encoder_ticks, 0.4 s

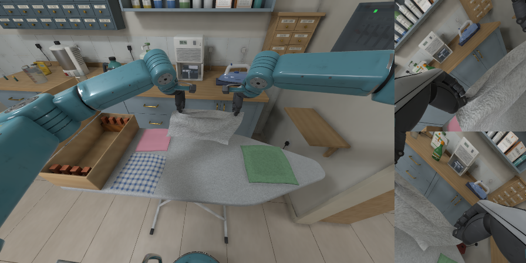R joints 115 25 -109 89 73 -64 70, 598 -103 1090, 0 0 -100, 100 1 0, 0, tips 16 41 123, 21 55 125, 5 53 124. L joints 91 29 -73 91 54 -85 59, 593 125 1089, 0 -1 -100, -100 -1 0, 0, tips 16 -43 122, 22 -56 124, 4 -54 124. Torso joints 338. Base. Head 6 43. Camera 140 8 1399, 73 7 -68, 10 -99 0
3361,2330,807,3056,2881,1322,2846,0,16,41,123,21,55,125,5,53,124,3079,2380,1212,3089,2659,1081,2720,0,16,-43,122,22,-56,124,4,-54,124,338,0,0,2048,2114,2538

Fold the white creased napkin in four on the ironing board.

3347,2318,807,3025,2880,1332,2832,0,17,56,117,20,42,120,4,51,122,3058,2373,1204,3068,2640,1107,2716,0,17,-55,117,21,-47,120,5,-51,122,338,0,0,2048,2113,2538
